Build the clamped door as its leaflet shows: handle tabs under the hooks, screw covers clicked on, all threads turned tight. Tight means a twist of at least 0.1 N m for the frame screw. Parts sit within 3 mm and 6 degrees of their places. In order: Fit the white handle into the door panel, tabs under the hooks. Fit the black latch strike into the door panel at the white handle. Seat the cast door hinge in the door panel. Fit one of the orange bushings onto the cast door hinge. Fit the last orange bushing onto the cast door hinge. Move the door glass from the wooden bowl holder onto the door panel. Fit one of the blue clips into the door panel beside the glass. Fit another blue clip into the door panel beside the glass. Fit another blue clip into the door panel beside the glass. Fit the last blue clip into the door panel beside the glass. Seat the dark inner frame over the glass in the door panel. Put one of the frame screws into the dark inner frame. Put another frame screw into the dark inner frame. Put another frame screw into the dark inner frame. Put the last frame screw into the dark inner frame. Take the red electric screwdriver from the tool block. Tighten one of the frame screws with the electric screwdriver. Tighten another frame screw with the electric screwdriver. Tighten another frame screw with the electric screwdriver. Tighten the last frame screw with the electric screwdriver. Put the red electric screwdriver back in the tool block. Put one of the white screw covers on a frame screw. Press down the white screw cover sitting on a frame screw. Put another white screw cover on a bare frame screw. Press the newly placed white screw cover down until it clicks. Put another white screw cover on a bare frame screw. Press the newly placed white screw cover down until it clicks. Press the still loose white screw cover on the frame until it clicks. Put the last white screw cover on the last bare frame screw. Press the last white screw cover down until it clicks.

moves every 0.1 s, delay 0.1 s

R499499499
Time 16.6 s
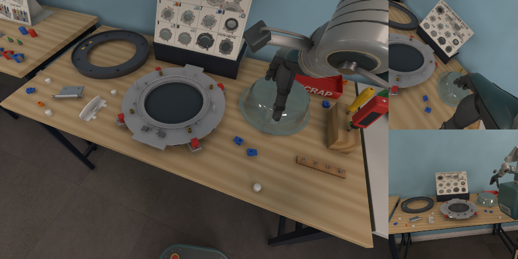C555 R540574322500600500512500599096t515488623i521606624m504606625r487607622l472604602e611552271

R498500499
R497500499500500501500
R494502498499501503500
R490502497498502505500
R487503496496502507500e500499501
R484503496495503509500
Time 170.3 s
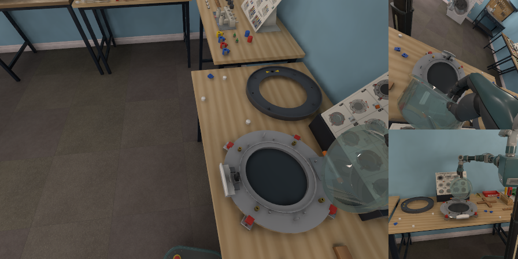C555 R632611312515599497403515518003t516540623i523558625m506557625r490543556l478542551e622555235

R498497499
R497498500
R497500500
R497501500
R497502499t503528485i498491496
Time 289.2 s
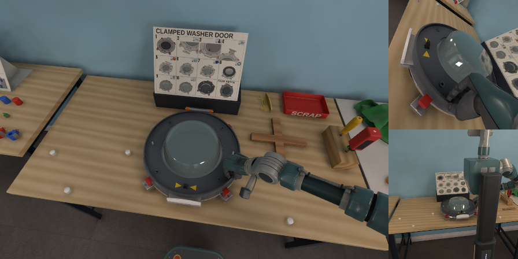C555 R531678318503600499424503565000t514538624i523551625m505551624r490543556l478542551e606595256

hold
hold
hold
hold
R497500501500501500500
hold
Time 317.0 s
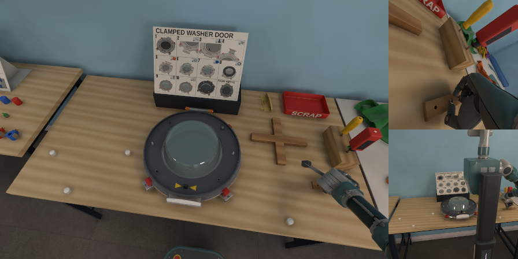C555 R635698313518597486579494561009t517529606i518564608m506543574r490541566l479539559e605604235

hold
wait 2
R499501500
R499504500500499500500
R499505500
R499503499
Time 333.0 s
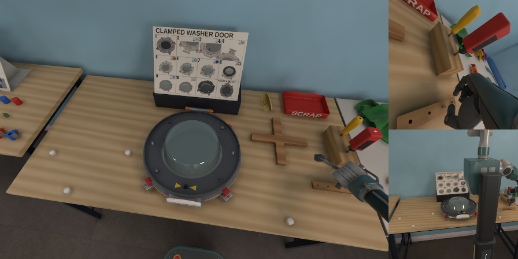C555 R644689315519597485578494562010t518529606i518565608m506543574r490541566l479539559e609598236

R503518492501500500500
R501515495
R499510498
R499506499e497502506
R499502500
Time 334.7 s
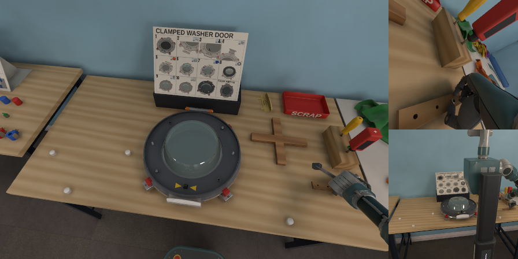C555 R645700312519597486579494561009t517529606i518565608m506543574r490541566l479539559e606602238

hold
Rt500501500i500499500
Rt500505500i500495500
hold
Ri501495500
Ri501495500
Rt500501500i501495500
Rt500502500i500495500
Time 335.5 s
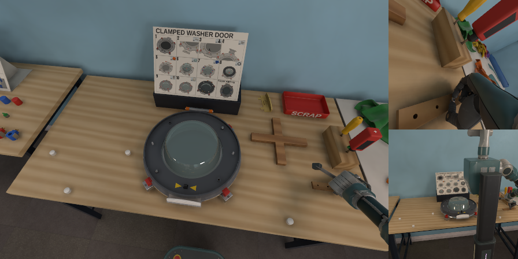C555 R645700312519597486579494561001t517534606i519558608m506543574r490541566l479539559e606602238

Rt500499499i500499499
Rm500500498r500500498l500500498
hold
Rt500502499i500498499m500500498r500500498l500500498
Rm500500498
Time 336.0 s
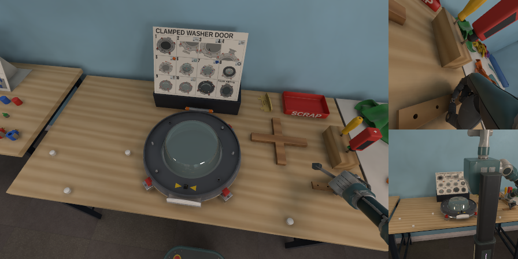C555 R645700312519597486579494561002t517533606i519557608m507543572r490541564l479539558e606602238

Ri500498500r499500499
hold
Rl500500499
hold
hold
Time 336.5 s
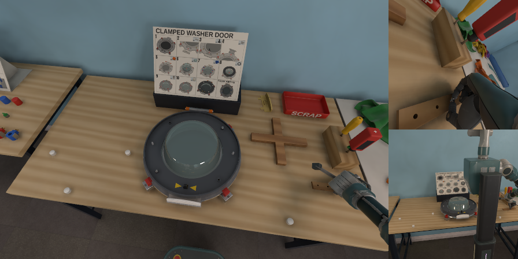C555 R645700312519597486579494561000t517534606i519556608m507543570r490540563l478539557e606602238

R499498499
R499496499
R499495499
R498495499
hold
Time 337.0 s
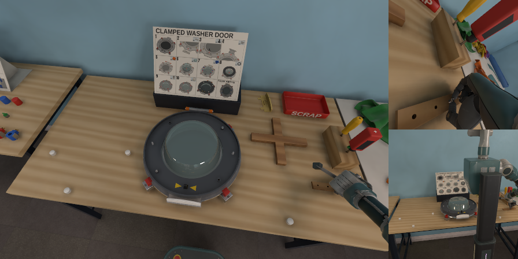C555 R645699312519597486579494561000t517535606i518556608m507543570r490540563l478539556e606602237

R499498499
hold
hold
hold
R499497499
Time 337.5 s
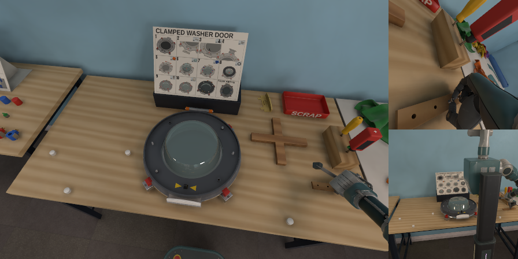C555 R645698312519597486579494561000t517535606i518556608m507543570r490540563l478539556e607601237

R499496499
R499492499
R498488500
R495482501
R488477503
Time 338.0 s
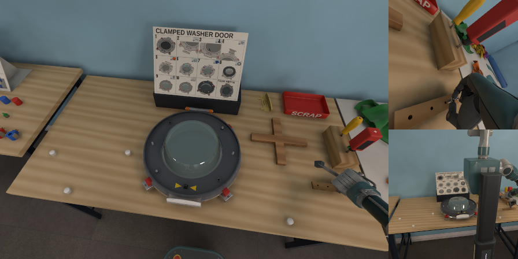C555 R645695312519597486579494561000t517535606i518556608m507543570r490540563l478539556e608600236

R477472507500499501500
R465470512499497501500
R454469518499497500500
R447469521500497500500
R446471521500497500500e497502512
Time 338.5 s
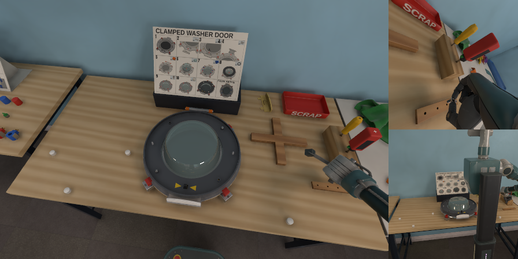C555 R629680318519597486577494564000t517535606i518556608m507543570r490540563l478539556e611595234

R450474518500497500500e496503514
R461480514500498500500
R473486509499498500500
R486492505
hold
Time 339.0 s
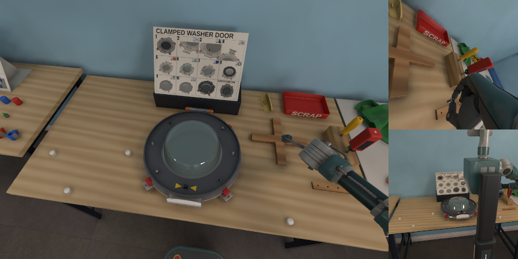C555 R609669326520597487574494568000t517535606i518556608m507543570r490540563l478539556e609597239

hold
hold
B501503500
B503512500
B507525500
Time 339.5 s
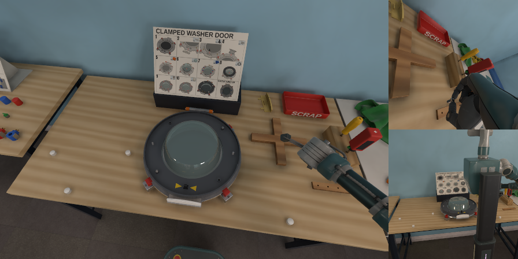C555 R609669326519597487574494568000t517535606i518556608m507543570r490540563l478539556e609597240

B510539500
B513550501
B515557501
B516561501
B517563500
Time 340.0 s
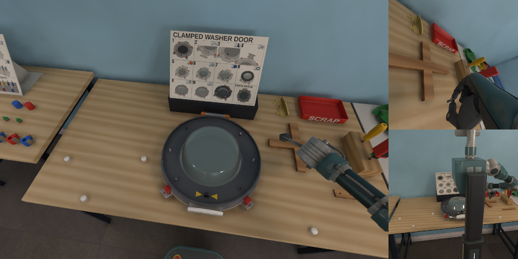C555 R608669327520597487573494568000t517535606i518556608m507543570r490540563l478539556e612598239

B516561500
B515556500
B513549500
B510539500
B507526500
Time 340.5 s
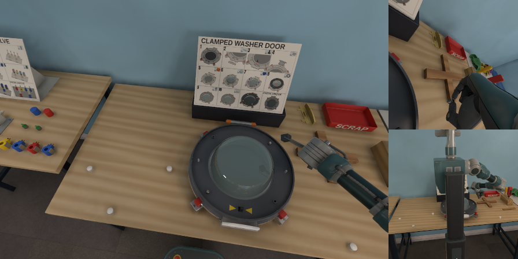C555 R610669326520597487574494568000t517535606i518556608m507543570r490540563l478539556e612597239

B503512500
R501500498
hold
hold
hold
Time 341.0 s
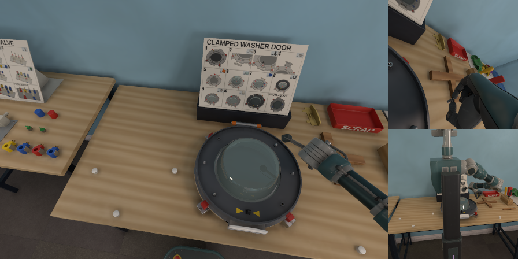C555 R609669326519597487574494567000t517535606i518556608m507543570r490540563l478539556e609597240

hold
hold
hold
hold
R493496501
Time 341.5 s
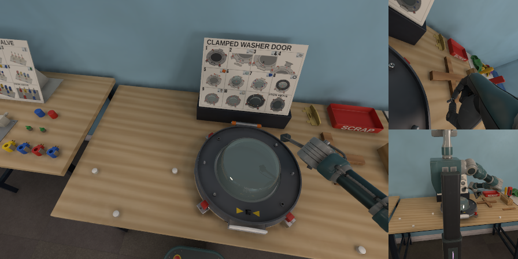C555 R609669326520597487574494568000t517535606i518556608m507543570r490540563l478539556e609597240

R484492505500499500500
R471486511500498500500
R460481515500498500500
R449479519500497500500
R442481522500497500500e479515530
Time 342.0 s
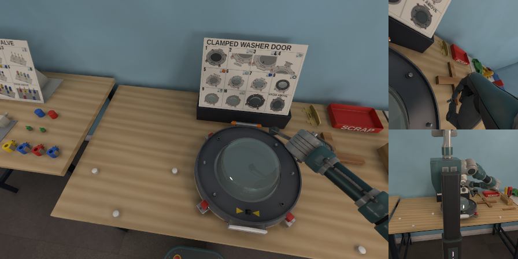C555 R596663331520597488572494569000t517535606i518556608m507543570r490540563l478539556e606600244

R438487524500496500500e473516535
R436492524500496500500e468517536
R436497524500496500500e463517536
R436499525500496500500e459515536
R435500525500496500500e456511536
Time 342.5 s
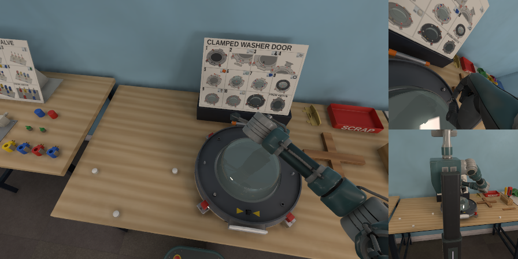C555 R564658344520597489567494574000t517535606i518556608m507543570r490540563l478539556e591609262

R436502524500496500500e454508534
R439508523501496500500e454506529
R445517521501497500500e454506524
R454526517501497500500e457505518
R463532513e462505512
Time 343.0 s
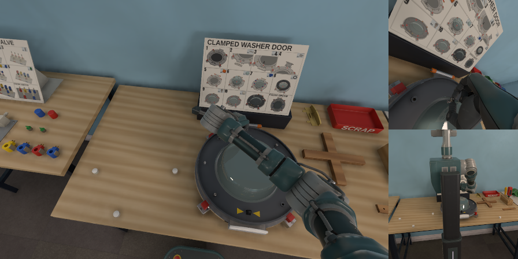C555 R533663356521597490562494578000t517535606i518556608m507543570r490540563l478539556e567614278

R474530509501498500500
R483523506
R492512502
hold
R499500499
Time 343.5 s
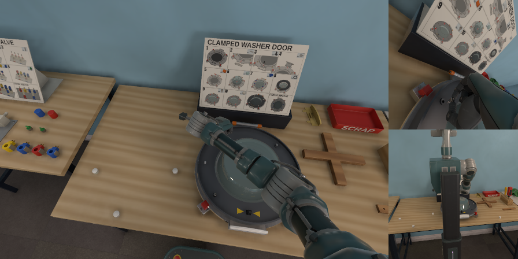C555 R524674360521597491560494580000t517535606i518556608m507543570r490540563l478539556e554615281

hold
hold
R499501500
R499504500
R498506501
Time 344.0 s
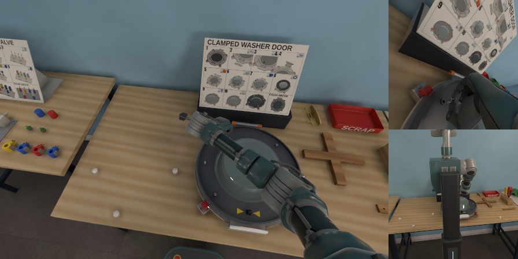C555 R523675360521597491560494580000t517535606i518556608m507543570r490540563l478539556e554615282

R498508501
R500507501
R502506500
R502505500
R503504499
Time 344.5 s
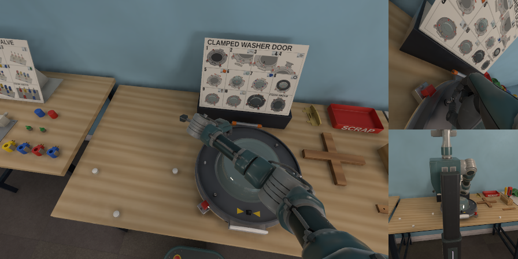C555 R524679361521597491560494580000t517535606i518556608m507543570r490540563l478539556e552616282

R502504498
R501504498
R499504499
R498503499
hold
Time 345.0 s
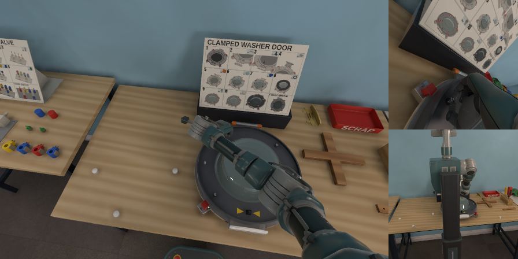C555 R525681361521597491560494580000t517535606i518556608m507543570r490540563l478539556e552616281

hold
hold
R499499499i500499499
Ri500499500
R498498499t500499500i500501500
Rt500498500i500502500
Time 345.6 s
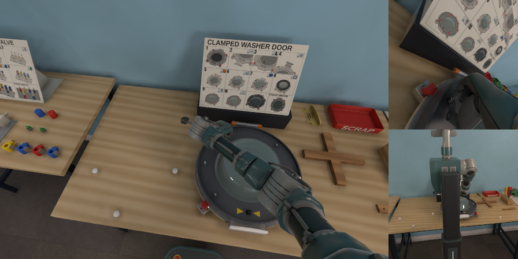C555 R525681360521597491560494580000t517535606i518556608m507543570r490540563l478539556e552616281

R499498499t500497500i500503499
R499498499t500496501i500503500
Rt500496501i499507500m500500501r500500501l500500501
Rt500498500i499505500m500500502r500500502l500500502
R499499500m500500503
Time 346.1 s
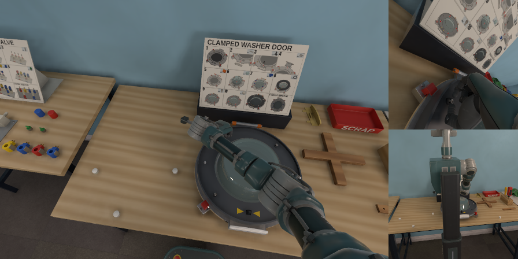C555 R524681360521597491560494580008t517529606i518562608m507543571r490540563l478539557e552616281

Rr500500502
R499499499l501500501
R499496498m500500501
R500492498
R504484497
